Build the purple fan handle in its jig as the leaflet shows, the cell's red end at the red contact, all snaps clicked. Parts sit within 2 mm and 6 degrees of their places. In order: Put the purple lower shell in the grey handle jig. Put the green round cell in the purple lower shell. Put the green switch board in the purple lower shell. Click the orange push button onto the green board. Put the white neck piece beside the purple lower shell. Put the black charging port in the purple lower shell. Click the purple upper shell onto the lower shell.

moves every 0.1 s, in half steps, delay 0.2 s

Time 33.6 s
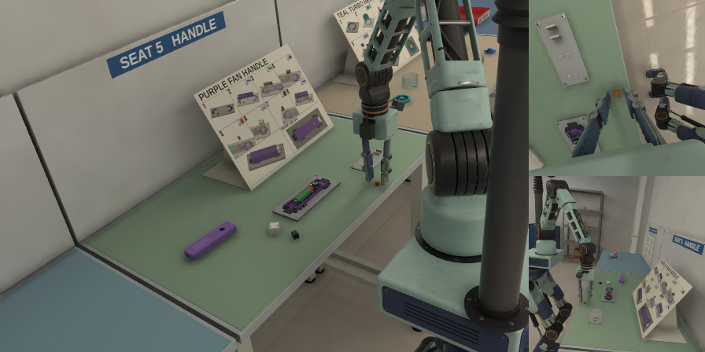C531 R548688551500600501578500438032e567550499

hold
hold
R501500498500500500468
hold
R500500500
hold
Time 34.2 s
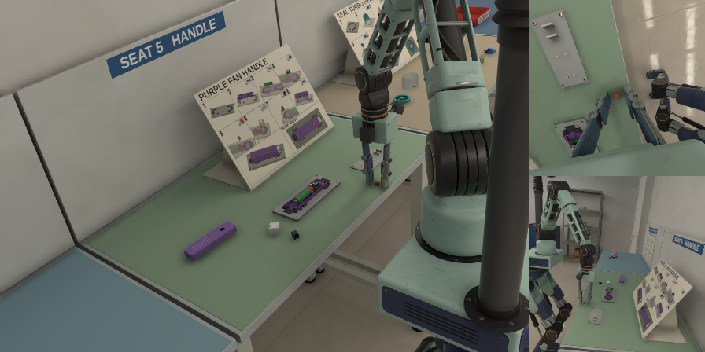C531 R548689551501600502578500438032e566550499

hold
hold
hold
hold
hold
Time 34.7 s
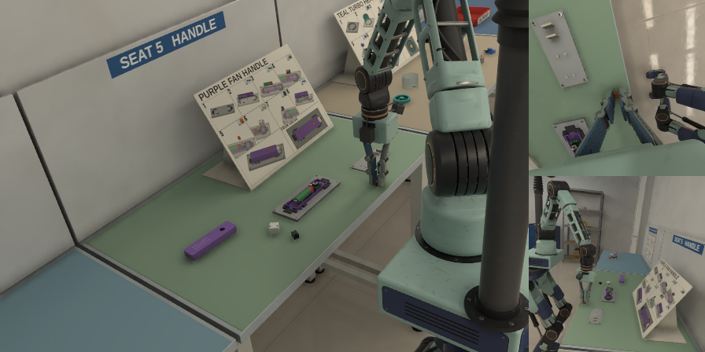C531 R548689551501600502578500438011e566550499

hold
R500486500
R496472499
R473456501
R447452503
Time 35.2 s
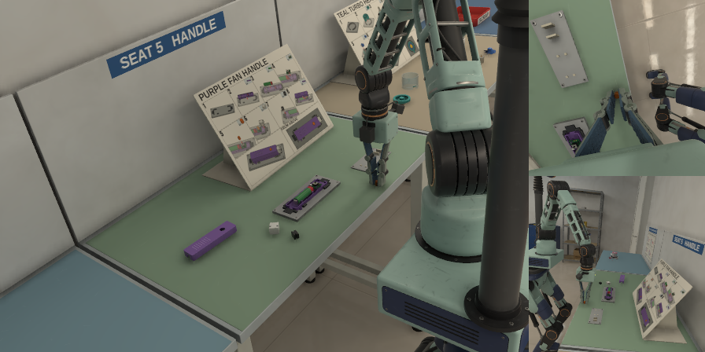C531 R548687551501600502578501438011e567549498

R415462505498500499500
R392480507
R385490507498502499500
R388494505
R408500504
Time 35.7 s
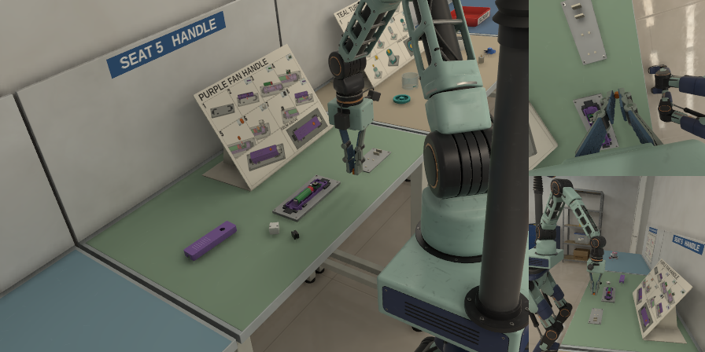C531 R527678552501600501578500437011e555548496

R430506504
R456512504
R482516502
R496510502
R500502500
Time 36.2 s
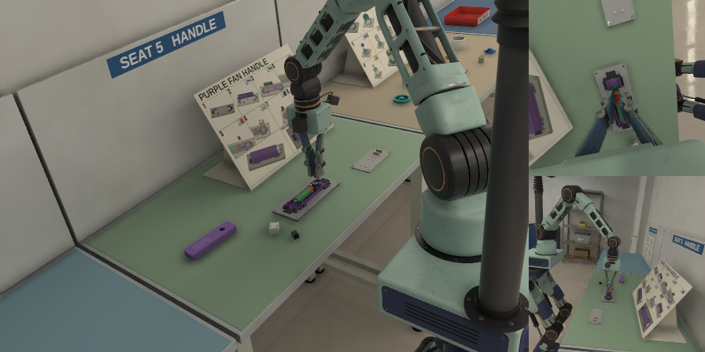C531 R508679553501600501577499437011e546553499

hold
hold
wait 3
R500502500500502500500
R502506501499502502500
R502508501499502502500
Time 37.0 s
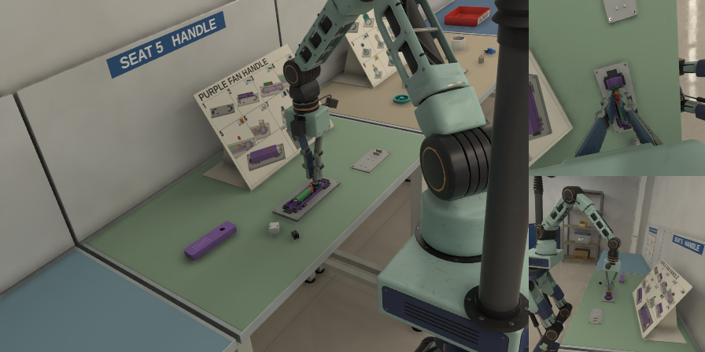C531 R508680553501600501577500437011e546553499

R502510501
R500510500
R500508500
R500508500
R500510500
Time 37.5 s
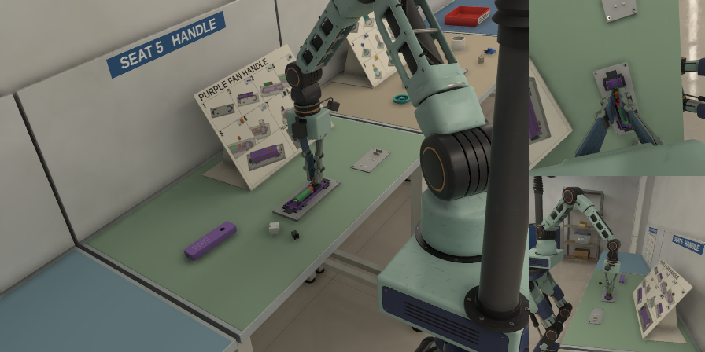C531 R508682554500600500577500436011e546554501

R500510500
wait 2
R500504500
R500500500500500500510
R500500500500500500508
hold
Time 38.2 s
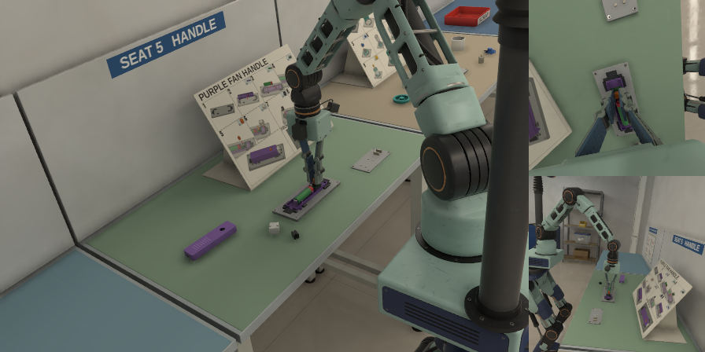C531 R508683554500600501577500436011e546554501

hold
hold
hold
hold
hold
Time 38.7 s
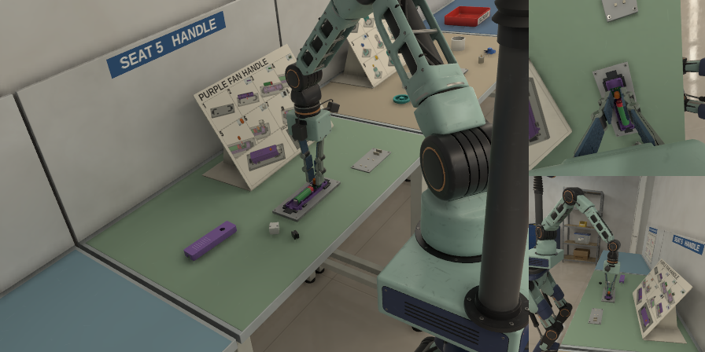C531 R508683554500600501577500436019e546554501

R500498500
R500488500
R496478495500500500523
R482472476500496500500
R466472451500490500500
R448482429500476500500
R437494415500460500500
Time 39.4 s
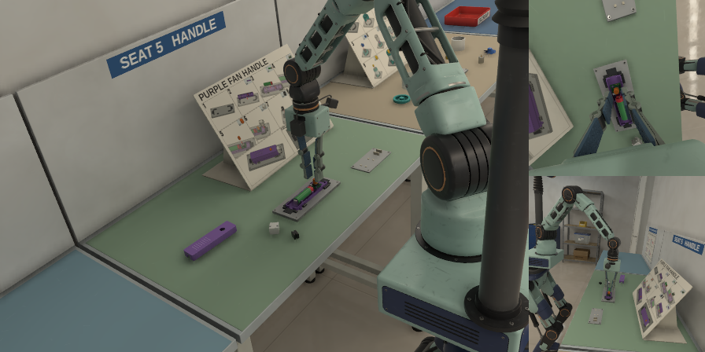C531 R505678550500600501578501437033e546550496

R434500408499452497500e466484468
R434500408500450500500e466486468
R436502412500452500500e472490474
R444504422500460500500
R456516439500472500500
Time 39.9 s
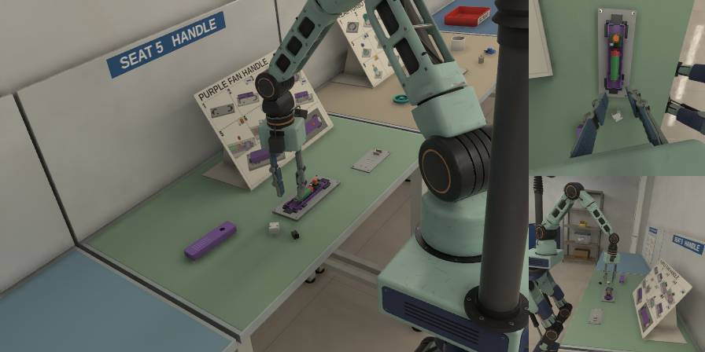C531 R488677526500600502596500473042e538545488

R468526457497482501500
R486528478497492501500
R494520494
R501512498
hold
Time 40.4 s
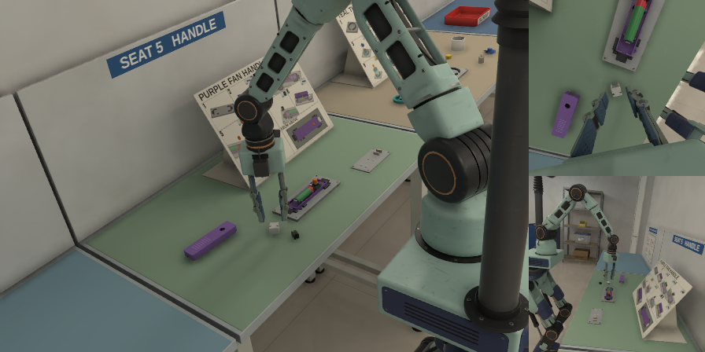C531 R479682514500600501600500492042e532548487

hold
hold
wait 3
R499510502
R497520501
R497524501
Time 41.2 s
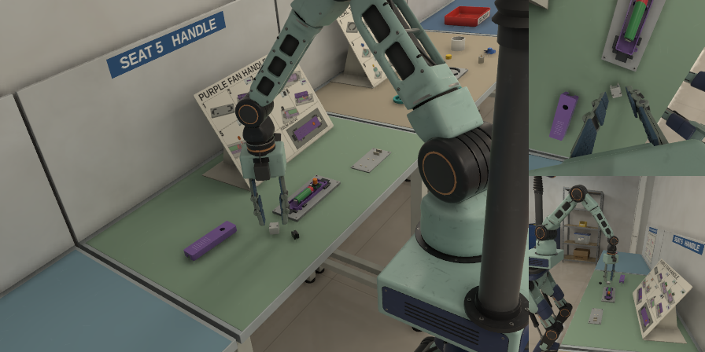C531 R479683514500600501600500492042e532548488

R500520500
R502510501499500502500
hold
hold
R498500499500500500460
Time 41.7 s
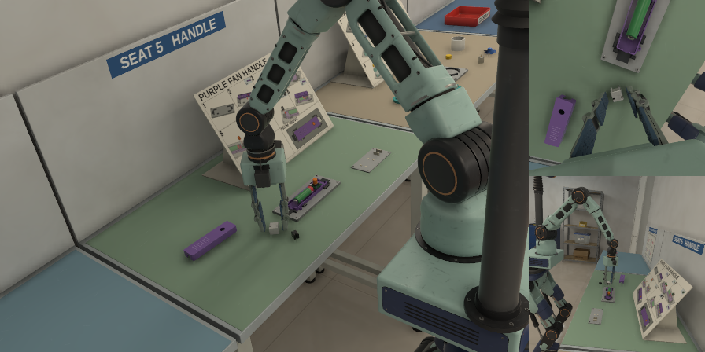C531 R479687514499600500600501492042e530551490

R500500500500500500460
R500500500500500500460
hold
hold
hold
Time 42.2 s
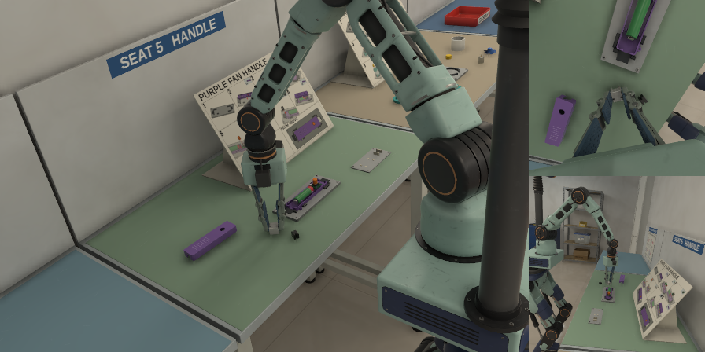C531 R479687514499600500600501492021e530551490

hold
hold
R500490500
R502476501
R509456511500502500500
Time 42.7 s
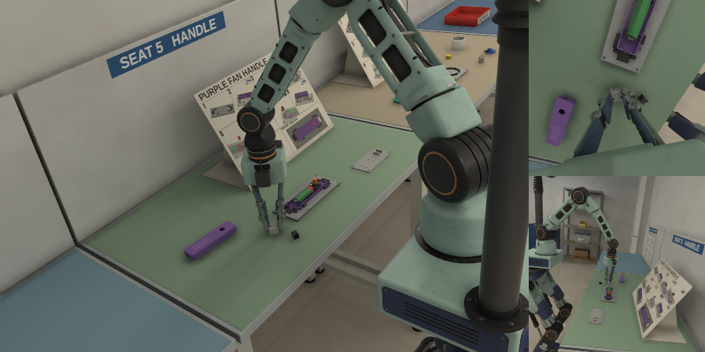C531 R479687514499600500600501492021e531550490

R521446526500506500500
R538458554500520500500
R557480577498532499500
R567494590498536499500
R567498590500538500500
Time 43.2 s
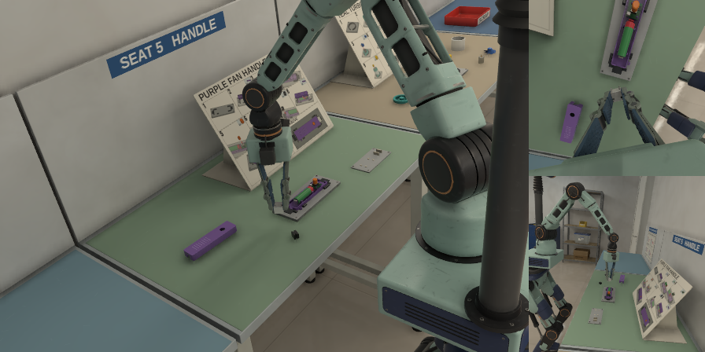C531 R487676525500600501597501478021e539546489

R567500590501538498500
R567502590501538498500
R563502585501536498500
R557504577503532499500
R547512560503522499500
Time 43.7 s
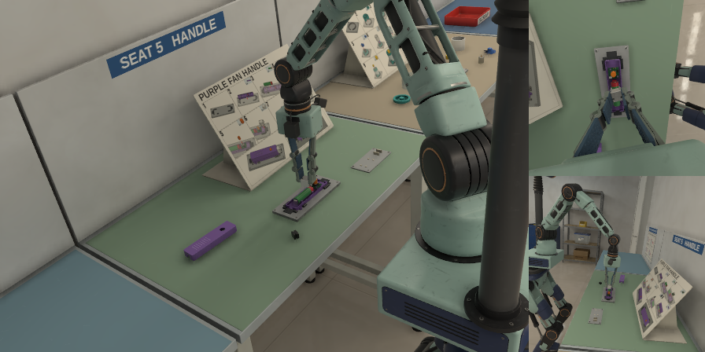C531 R505676550500600500584500445021e547550497

R533522544501512498500
R519522525
R506518509502502501500
R501510503502500501500
hold
